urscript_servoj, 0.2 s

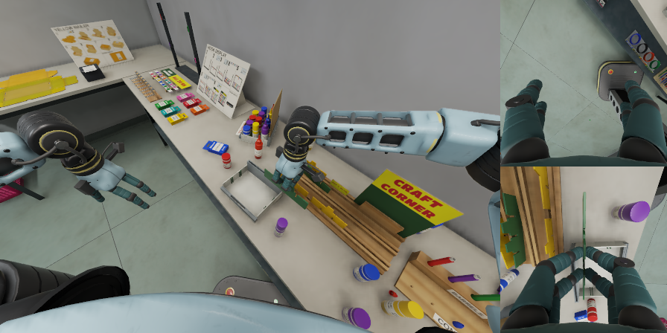R joints 102 26 -107 103 -82 77 112, 432 -58 147, 0 -1 -100, -79 61 0, 0, tips 19 -6 131, 19 8 131, -19 7 131, -19 -6 130. L joints 87 107 -85 135 -88 91 -62, 299 388 181, 0 0 -100, 0 -100 0, 112, tips 19 66 131, 19 -66 131, -19 -66 131, -19 66 131. Torso joints 662. Base. Camera 128 13 596, 62 9 -78, 15 -99 0
servoj([1.7866, 0.4606, -1.8733, 1.8026, -1.4275, 1.3401, 1.9573]) # right
rq_move(255) # right
set_thumb([0.019, -0.006, 0.131]) # right
set_index([0.019, 0.008, 0.131]) # right
set_middle([-0.019, 0.007, 0.131]) # right
set_ring([-0.019, -0.006, 0.130]) # right
servoj([1.5242, 1.8725, -1.4838, 2.3649, -1.5312, 1.5912, -1.0776]) # left
rq_move(0) # left
set_thumb([0.019, 0.066, 0.131]) # left
set_index([0.019, -0.066, 0.131]) # left
set_middle([-0.019, -0.066, 0.131]) # left
set_ring([-0.019, 0.066, 0.131]) # left
set_torso([0.662])
set_base([0.000, 0.000, 0.0000])

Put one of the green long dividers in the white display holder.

servoj([1.7431, 0.2014, -1.8464, 1.5846, -1.4063, 1.3313, 1.9843]) # right
set_thumb([0.019, 0.006, 0.124]) # right
set_index([0.019, -0.011, 0.121]) # right
set_middle([-0.019, -0.011, 0.121]) # right
set_ring([-0.019, 0.010, 0.121]) # right
servoj([1.5229, 1.8737, -1.4865, 2.3651, -1.5325, 1.5874, -1.0785]) # left
set_torso([0.663])
set_base([0.000, 0.000, 0.0003])
